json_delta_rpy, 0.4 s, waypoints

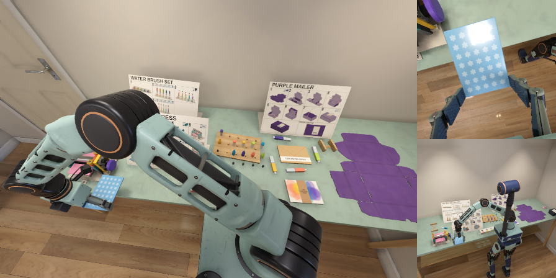R 104 596 114, 0 0 -100, -1 -100 0, 99. Base. Head 6 53. Camera -6 142 755, 60 6 -80, 11 -99 0

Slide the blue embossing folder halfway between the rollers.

{"arm": {"position": {"x": 0.2, "y": 0.6, "z": -0.2}, "rotation": {"roll": -0.1, "pitch": -0.1, "yaw": 0.0}, "grip": 0.66}, "base": {"forward": 1.1, "left": 36.6, "turn_left": 0.0}}
